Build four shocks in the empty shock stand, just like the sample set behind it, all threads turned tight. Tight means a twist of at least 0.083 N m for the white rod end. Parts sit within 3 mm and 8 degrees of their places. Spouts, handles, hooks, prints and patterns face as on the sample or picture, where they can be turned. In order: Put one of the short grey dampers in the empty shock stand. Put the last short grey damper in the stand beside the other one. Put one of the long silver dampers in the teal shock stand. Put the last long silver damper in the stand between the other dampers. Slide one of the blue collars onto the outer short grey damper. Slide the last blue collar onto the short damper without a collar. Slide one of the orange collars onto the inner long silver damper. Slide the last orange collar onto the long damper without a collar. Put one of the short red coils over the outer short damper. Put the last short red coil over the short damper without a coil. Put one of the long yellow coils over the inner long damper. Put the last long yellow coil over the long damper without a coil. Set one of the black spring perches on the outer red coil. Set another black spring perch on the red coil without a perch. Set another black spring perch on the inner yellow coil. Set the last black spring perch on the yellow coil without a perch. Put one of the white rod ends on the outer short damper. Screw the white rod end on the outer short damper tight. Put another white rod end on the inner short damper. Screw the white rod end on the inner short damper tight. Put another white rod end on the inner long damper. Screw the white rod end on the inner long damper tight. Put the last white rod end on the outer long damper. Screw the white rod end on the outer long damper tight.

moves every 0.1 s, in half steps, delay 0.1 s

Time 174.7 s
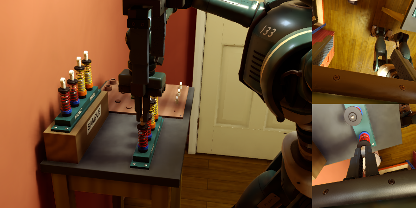C526 R494607450501600499597499476007e520533519 L499541368500600500519500598110e555512326

R499500502502478501517
R499500502502454501500e500500500
R500500500500426500500
R501500498500406500500
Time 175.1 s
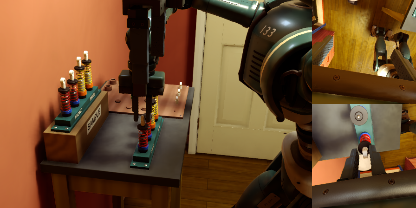C526 R493607451500600500600500497024e520533519 L499541368500600500519500598110e555512326

R501502498500394500500
R501500498500394500500
R500500500500394500500e498510504
R500500500498394499500
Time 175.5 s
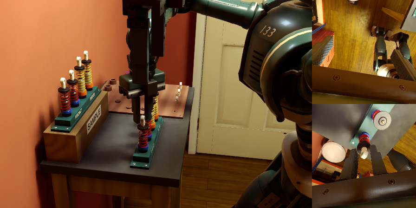C526 R493607450500600499575501566024e519537520 L499541368500600500519500598110e555512326

R500502500498394499500
R500502500500394500500
R500500500500394500500
R501500498500392500500
